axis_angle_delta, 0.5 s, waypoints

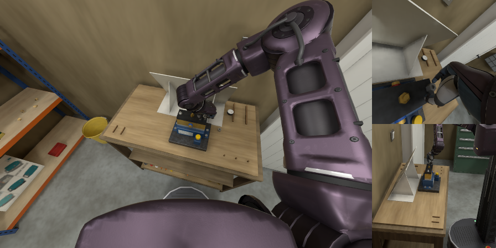R 458 -87 193, 0 0 -100, 42 -91 0, 19, tips 13 17 104, 13 61 105, 5 38 58, -8 34 52, -18 33 47. Base. Head 0 57. Camera 121 -1 653, 54 0 -84, 0 -100 0

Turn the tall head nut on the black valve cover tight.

position: -0.1 -0.1 -0.1; rotation: 0.01 0.00 1.00 51.3; gripper: 2.0; thumb: 0.0 -0.1 0.0; index: 0.0 0.0 0.0; middle: 0.0 0.0 0.3; ring: 0.0 0.0 0.3; little: 0.0 0.0 0.3
base: 0.0 0.0 0.0
head: -0.1 0.0
